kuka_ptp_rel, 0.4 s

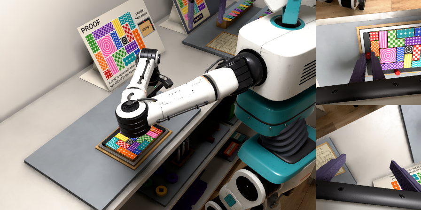R joints 104 20 -84 80 101 -103 76, 498 -82 263, 1 1 -100, 26 97 1, 128. L joints 49 78 -55 129 80 -91 68, 334 332 72, 0 1 -100, -34 94 1, 15. Torso joints 371. Base. Camera -518 945 992, 61 -47 -63, -61 -79 0

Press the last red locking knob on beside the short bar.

L: PTP_REL {A1 -1.07, A2 -0.33, A3 -0.72, A4 -0.40, A5 -1.39, A6 1.18, A7 -0.04}
L: GRIP(7.7)
